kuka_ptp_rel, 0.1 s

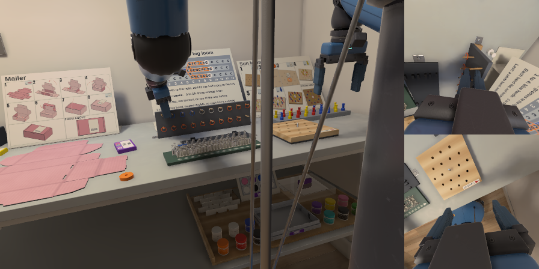R joints -5 -2 119 -1 -109 5, 435 -187 163, 14 0 -99, 0 -100 0, 94. L joints 17 11 87 10 -74 91, 588 334 101, 45 -3 -89, 85 33 41, 12. Torso joints 755. Base. Camera -223 172 250, 96 4 -28, 2 -100 -8

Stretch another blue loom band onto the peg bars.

L: PTP_REL {A1 -0.12, A2 0.10, A3 -0.43, A4 -0.03, A5 0.34, A6 0.06}
